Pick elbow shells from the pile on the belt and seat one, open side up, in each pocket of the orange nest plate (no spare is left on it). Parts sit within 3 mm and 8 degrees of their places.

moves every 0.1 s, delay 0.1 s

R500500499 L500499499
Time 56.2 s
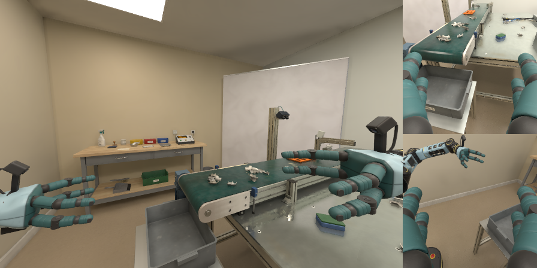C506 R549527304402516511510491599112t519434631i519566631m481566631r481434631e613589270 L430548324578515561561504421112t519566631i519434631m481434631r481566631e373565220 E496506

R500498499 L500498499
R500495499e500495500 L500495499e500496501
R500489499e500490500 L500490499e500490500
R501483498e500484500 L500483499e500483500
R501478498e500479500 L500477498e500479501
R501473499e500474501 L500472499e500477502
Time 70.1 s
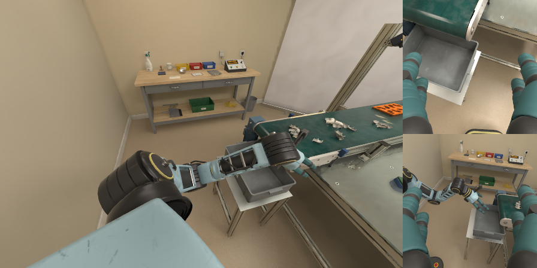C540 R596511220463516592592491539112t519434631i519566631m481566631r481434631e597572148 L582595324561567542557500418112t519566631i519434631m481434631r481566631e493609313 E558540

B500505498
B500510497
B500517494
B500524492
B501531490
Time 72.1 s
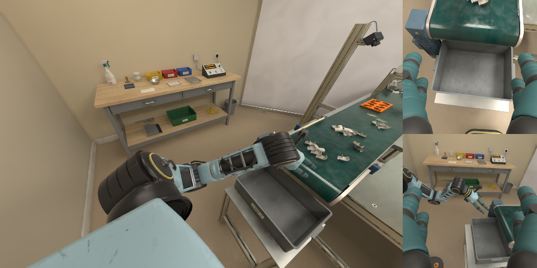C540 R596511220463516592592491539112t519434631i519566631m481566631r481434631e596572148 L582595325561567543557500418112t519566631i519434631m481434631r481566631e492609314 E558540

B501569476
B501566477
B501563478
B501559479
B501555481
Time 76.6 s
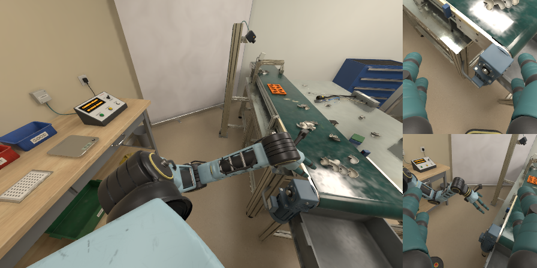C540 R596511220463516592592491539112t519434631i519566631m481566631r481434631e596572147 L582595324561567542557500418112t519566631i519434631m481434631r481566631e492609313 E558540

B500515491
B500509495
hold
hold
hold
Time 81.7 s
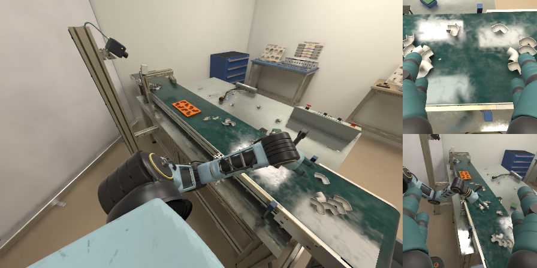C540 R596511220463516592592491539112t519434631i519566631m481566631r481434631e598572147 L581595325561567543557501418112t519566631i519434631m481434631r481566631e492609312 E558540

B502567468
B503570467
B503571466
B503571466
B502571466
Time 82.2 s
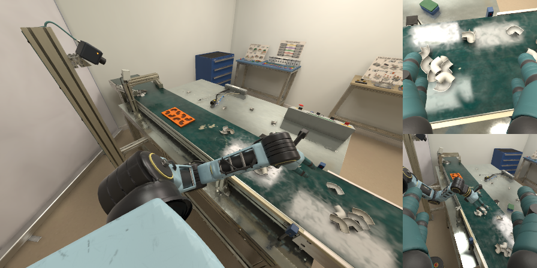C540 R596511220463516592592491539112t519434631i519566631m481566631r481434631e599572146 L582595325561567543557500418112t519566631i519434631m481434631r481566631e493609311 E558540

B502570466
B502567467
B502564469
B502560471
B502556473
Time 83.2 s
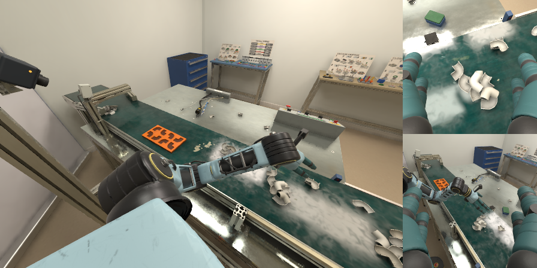C540 R596511220463516592592491539112t519434631i519566631m481566631r481434631e596572147 L582595324561567542557500418112t519566631i519434631m481434631r481566631e492609313 E558540

B500514493
hold
hold
hold
hold
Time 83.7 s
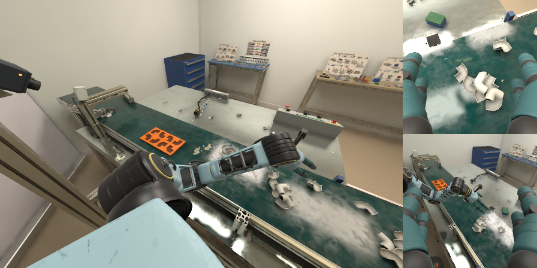C540 R596511220463516592592491539112t519434631i519566631m481566631r481434631e596572148 L582595324561567542557500418112t519566631i519434631m481434631r481566631e492609313 E558540

hold
hold
hold
hold
hold
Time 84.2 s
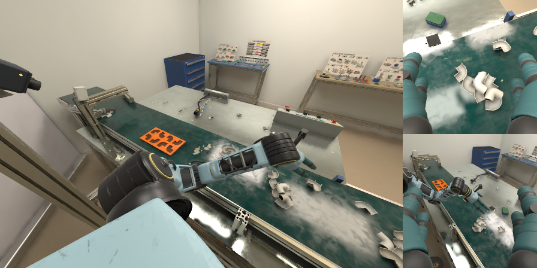C540 R596511220463516592592491539112t519434631i519566631m481566631r481434631e596572148 L582595325561567543557500418112t519566631i519434631m481434631r481566631e492609314 E558540

E493504
E471516
E441532
E414546
E405551
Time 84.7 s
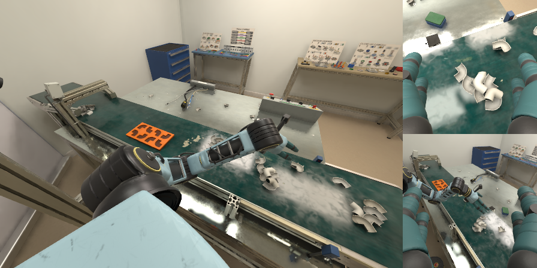C545 R595509235450516585585491552112t519434631i519566631m481566631r481434631e606570164 L566593336554567551568500427112t519566631i519434631m481434631r481566631e479607312 E550544

E418544
E448528
hold
hold
hold
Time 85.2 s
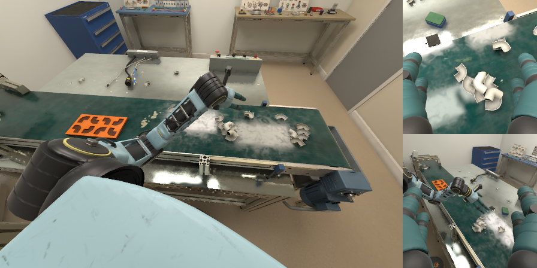C555 R587505268425516564563491577112t519434631i519566631m481566631r481434631e620566204 L526589354534567566589500454112t519566631i519434631m481434631r481566631e451603303 E530555

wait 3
L499501501500499500500t500493500i500507500m500507500r500493500
L499504502500498500500t500488500i500512500m500512500r500488500
L500506504500496500500t500488500i500512500m500512500r500488500
L500508505500495500500t500489500i500511500m500511500r500489500
L500510507499493500500t500489500i500511500m500511500r500489500
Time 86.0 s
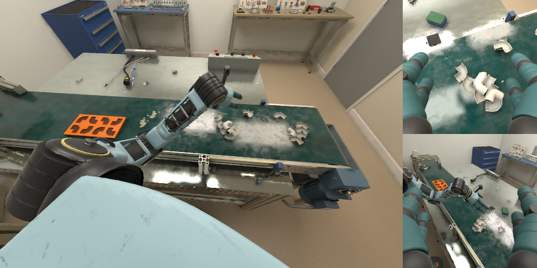C555 R586504269425516564563491577112t519434631i519566631m481566631r481434631e620566205 L525589355533567567589500455100t519557631i519442631m481442631r481558632e451603303 E530555

L500511508499492500500t500489500i500511500m500511500r500489500
L501514509499491500500t500489500i500511500m500511500r500489500
L501515510499491500500t500489500i500511500m500511500r500489500
L501517511499489500500t500489500i500511500m500511500r500489500
L501518512499488500500t500488500i500511500m500511500r500489500
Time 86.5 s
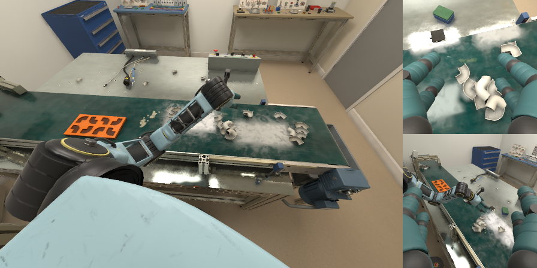C555 R586504269425516564563491577112t519434631i519566631m481566631r481434631e620566205 L526594358526568569594500465068t519541631i519457631m481457631r481543631e454603302 E530555

L502520513499488500500t500488500i500512500m500512500r500488500
L502520513499488501500t500488500i500512500m500512500r500488500
L502520513499488500500t500494500i500511500m500511500r500489500
L501520513499487500500t500496500i500506500m500506500r500494500e512497501
L501520513499487500500t500498499i500503499m500503499r500497499
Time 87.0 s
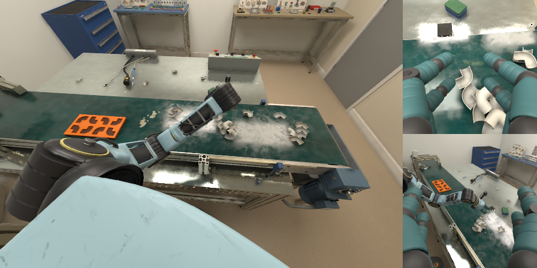C555 R586504269425516564563491577112t519434631i519566631m481566631r481434631e620566205 L527603364513569571598500482035t519524631i519473632m481473632r481527632e459604301 E530555

L501520514499487500500t500493498i500508497m500508497r500492497
L501520514499488500500t500499500i500502500m500502500r500498500
L501519513499488500500
L501519512499488500500
L501517511499489499500
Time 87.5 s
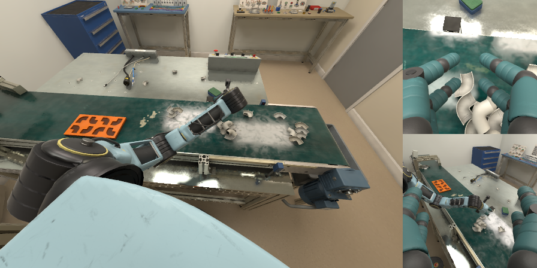C555 R586505269425516564563491577112t519434631i519566631m481566631r481434631e620566205 L527613371498571571600501502024t519520631i519480631m481480631r481520631e465603301 E530555

L501515510499490499500
L500514509499491499500
L500512508499492500500
L500510507500494500500
L500508505500495500500
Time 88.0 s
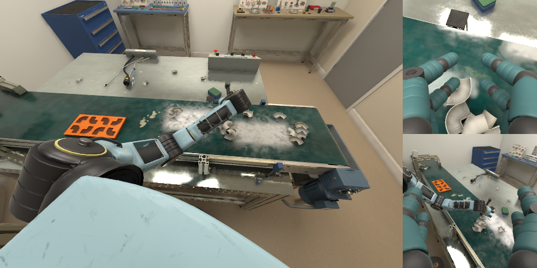C555 R586505269425516564563491577112t519434631i519566631m481566631r481434631e620566205 L528619375488572568598500517026t519521631i519479631m481479631r481521631e471601301 E530555

L500506504500496499500
hold
hold
hold
hold
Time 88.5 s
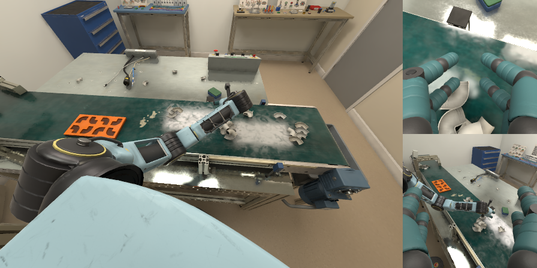C555 R586505269425516564563491577112t519434631i519566631m481566631r481434631e620566205 L528622377484572567597500523026t519521631i519479631m481479631r481521631e473600301 E530555

L498505499t500495500i500506500m500506500r500494500
L498511499500499500500
L497517500500498500500t500494500i500506500m500506500r500494500
L497519500500498500500
L498517499t500492497i500512495m500512495r500488495
L498514499t500499499i500502499m500502499r500498499
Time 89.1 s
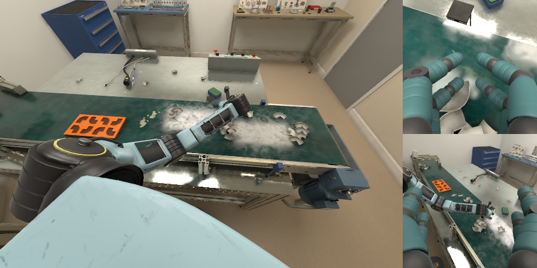C555 R586505269425516564563491577112t519434631i519566631m481566631r481434631e620566205 L528627377483572567597500524014t519515631i519485631m481485631r481515631e473600300 E530555

L499511499t500491496i500514494m500514494r500486494
L498508499t500502501i500497501m500497501r500503501
L499505499t500495498i500508497m500508497r500492497
Lt500491496i500514493m500515492r500484492
L499502500t500492496i500512494m500513494r500486493
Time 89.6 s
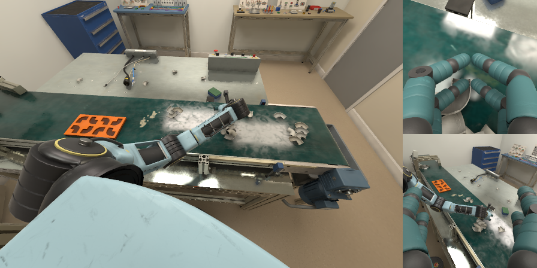C555 R586505269425516564563491577112t519434631i519566631m481566631r481434631e620566205 L528631377483572567597500525001t519510629i519492628m481491629r481509629e473601299 E530555

Lt500505503i500492504m500495503r500505503
Li500492504r500507503
Li500492503m500494503r500507503
Lm500493504
L498500500r500501500
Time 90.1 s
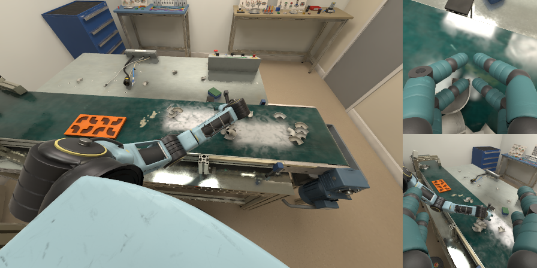C555 R586505269424516564563491577112t519434631i519566631m481566631r481434631e620566205 L528631377483572567597500525006t519512631i519489631m481491629r481512631e473601299 E530555

Lm500493504r500499500
Lm500492504
Lm500492503
Lm500491503
L497501501
hold
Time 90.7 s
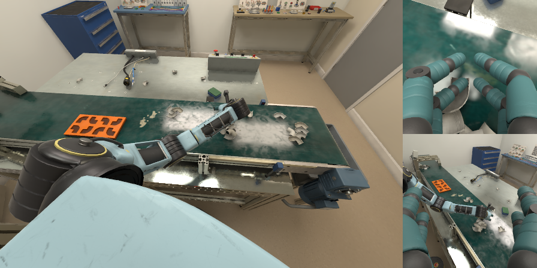C555 R586505269424516564563491577112t519434631i519566631m481566631r481434631e620566205 L528631377483572567597500525009t519512631i519487631m481490631r481513631e473601299 E530555

Lt500495500i500504501m500496502r500494500
Lm500501500
Lt500494500i500504501r500494500
Lt500495500i500506500r500495500
L498500501t500498499i500503498m500504498r500496498e499498504
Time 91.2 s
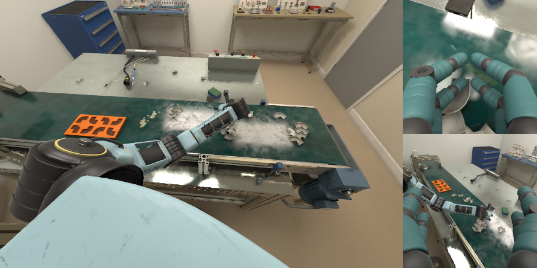C555 R586505269425516564563491577112t519434631i519566631m481566631r481434631e620566205 L528631377483572567597500525001t519508631i519490632m481489631r481508632e473601299 E530555

L498492503t500496498i500507496m500508497r500492496
L498483505t500498498i500505497r500493497
L498473504i500504498m500505498r500496498
L498469502
L499476500
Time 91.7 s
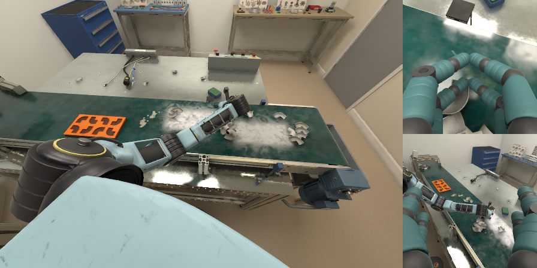C555 R586505269425516564563491577112t519434631i519566631m481566631r481434631e620566205 L528626378483573567597500525000t519506630i519493630m481491630r481506631e473600301 E530555

L499487500
hold
hold
hold
hold
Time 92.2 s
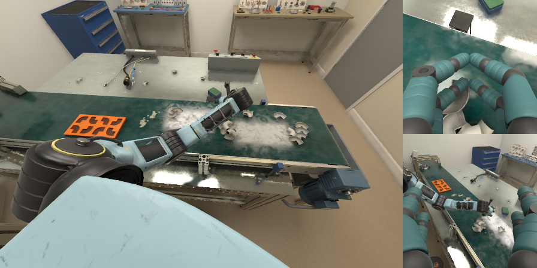C555 R586505269425516564563491577112t519434631i519566631m481566631r481434631e620566205 L528620378483572567597500525000t519506630i519493630m481491630r481506631e474598302 E530555

L488495498500501500500
L475490497500502500500
L456485495500503500500e463513500
L441484493500504500500e450514498
L428486492500505500500e438514494
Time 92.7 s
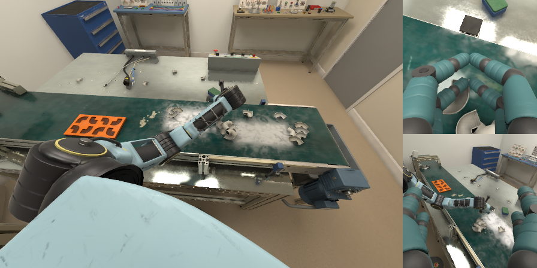C555 R586505269424516564563491577112t519434631i519566631m481566631r481434631e620566205 L519617377485572567598500522000t519506630i519493630m481491630r481506631e467601302 E530555

L419489492500505500500e431512488
L415493492500505501500e427508482
L413496492500505501500e426502476
L413497492500506501500e426496471
L413498491500506501500e428491465
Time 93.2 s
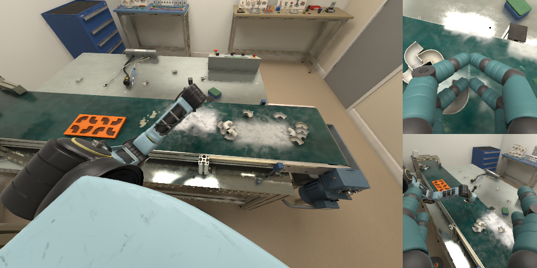C555 R586504269424516564563491577112t519434631i519566631m481566631r481434631e620566205 L486614374491573568599499514000t519506630i519493630m481491630r481506631e439606296 E530555

L414497491500506501500e433486459
L414497491500506501500
L414498492500506501500
L414500492500505501500
L413502492500505501500
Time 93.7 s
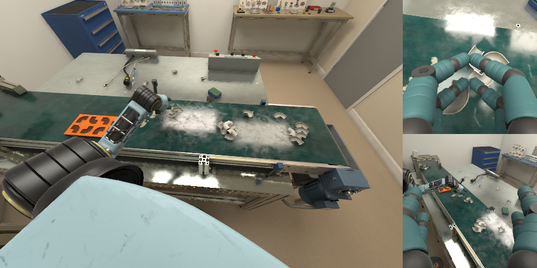C555 R587504269424516564563491577112t519434631i519566631m481566631r481434631e621566205 L451613371498573569600499504000t519506630i519493630m481491630r481506631e412601277 E530555

L413504491500505501500e479487453
L413507491500505501500e483486458
L415509491501505501500e486486465
L420510491501505501500
L428510492501504501500
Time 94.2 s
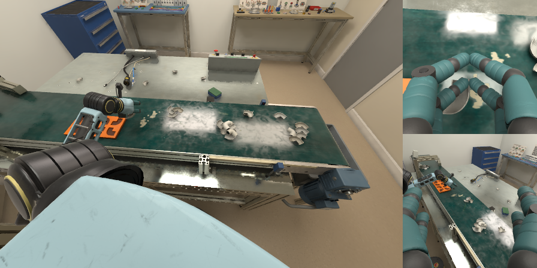C555 R587504269424516564563491577112t519434631i519566631m481566631r481434631e621566205 L415616368504573568600499495000t519506630i519493630m481491630r481506631e403596258 E530555

L442508493501503501500
L458505495500502500500
L475503497500501500500
hold
hold
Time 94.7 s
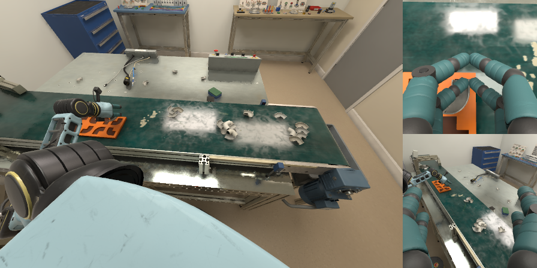C555 R587504269425516564563491577112t519434631i519566631m481566631r481434631e621566205 L395619366507573568600499491000t519506630i519493630m481491630r481506631e400592254 E530555

Lt500499499
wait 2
Lm500504499
Lt500498500
L501500498
hold
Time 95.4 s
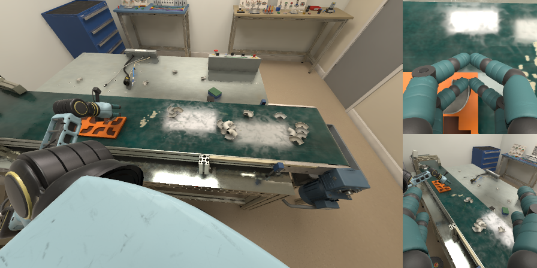C555 R587504269425516564563491577112t519434631i519566631m481566631r481434631e621566205 L395619366506573568600500491000t519506630i519493630m481491631r481506631e400592254 E530555

Lt500498499
hold
hold
L499503500
L499507501
L499511501
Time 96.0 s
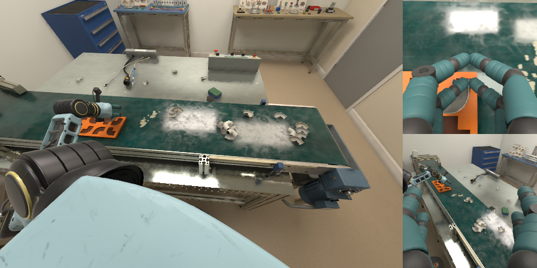C555 R587504269425516564563491577112t519434631i519566631m481566631r481434631e621566205 L395619366506573568600500491000t519506630i519493630m481491631r481506631e400592253 E530555

L499513501
L499514501
L499513500
L500510499
L500507499
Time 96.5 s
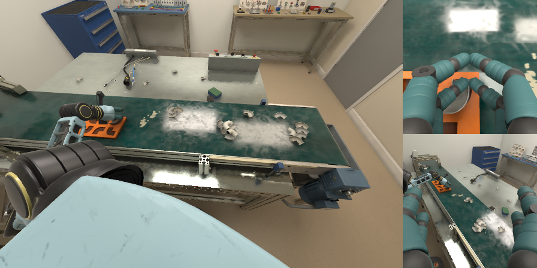C555 R587504269425516564563491577112t519434631i519566631m481566631r481434631e621566205 L395625367507573568600499491000t519506630i519493630m481491631r481506631e401594254 E530555

L500504499
hold
L499501499500501500500
L499500499
hold
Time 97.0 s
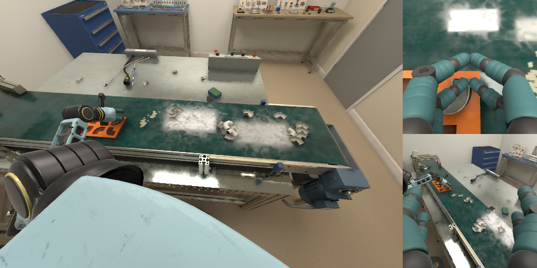C555 R587504269425516564563491577112t519434631i519566631m481566631r481434631e621566205 L395627367507573568600500491000t519506630i519493630m481491631r481506631e402594254 E530555

hold
L500499499t500500499i500502499m500502498r500498498
L500497499t500506500i500495500m500496499r500505499
L500488499t500512501i500488501m500490500r500512500e495495500
L503477500500502500500t500513501i500486501m500488501r500514501e493492502
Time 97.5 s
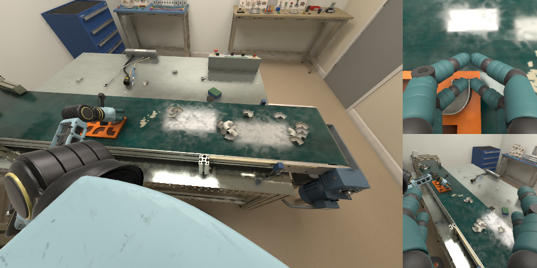C555 R587504269425516564563491577112t519434631i519566631m481566631r481434631e621566205 L395626367507573568600500490001t519509630i519492630m481490630r481508630e402594254 E530555

L515467505500506500500e490489508
L530463512500510500500t500505500
L549469520500514500500
L564479526500516500500
L572491530500518500500
